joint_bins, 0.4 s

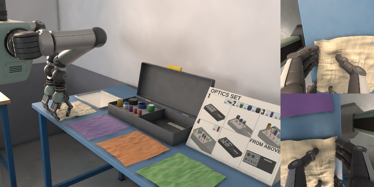R joints 95 5 -123 120 -59 -11 27, 322 -18 18, 0 0 -100, -99 11 0, 45, tips 0 -32 145, 23 30 146, 0 31 147, -23 30 147. L joints 95 27 -126 127 -59 -16 -2, 347 129 18, 0 0 -100, 99 -12 0, 45, tips 0 32 145, 23 -31 146, 0 -31 147, -23 -31 147. Torso joints 797. Base. Camera -426 -1441 647, 66 69 -30, 73 -69 2

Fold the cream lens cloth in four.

128 128 128 128 128 128 128 49 128 139 126 128 122 127 128 123 126 128 122 126 128 128 128 128 128 128 128 50 128 117 125 128 133 127 128 134 127 128 134 127 128 128 128 128
